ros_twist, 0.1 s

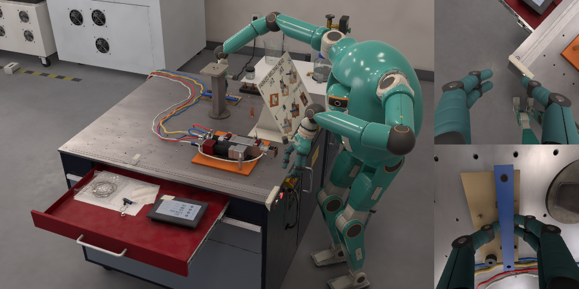R 456 -590 833, 1 1 -100, 65 76 1, 18, tips 0 -18 145, 12 18 146, -12 17 146. L 456 273 944, 37 1 -93, 0 -100 -1, 47, tips 0 33 146, 12 -32 146, -12 -31 146. Base. Camera 1083 1636 2002, -22 -82 -54, -96 27 -3

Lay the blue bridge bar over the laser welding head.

right_twist: {linear: {x: 0.004, y: 0.008, z: 0.097}, angular: {x: 0.00, y: 0.00, z: 0.00}}
right_gripper: {position: 0.003}
right_thumb: {thumb_x: 0.000, thumb_y: 0.000, thumb_z: 0.000}
right_index: {index_x: 0.000, index_y: 0.000, index_z: 0.000}
right_middle: {middle_x: 0.000, middle_y: 0.000, middle_z: 0.000}
left_twist: {linear: {x: 0.000, y: 0.000, z: 0.000}, angular: {x: 0.00, y: 0.00, z: 0.00}}
left_gripper: {position: 0.047}
left_thumb: {thumb_x: 0.000, thumb_y: 0.000, thumb_z: 0.000}
left_index: {index_x: 0.000, index_y: 0.000, index_z: 0.000}
left_middle: {middle_x: 0.000, middle_y: 0.000, middle_z: 0.000}
cmd_vel: {linear: {x: 0.000, y: 0.000}, angular: {z: 0.00}}
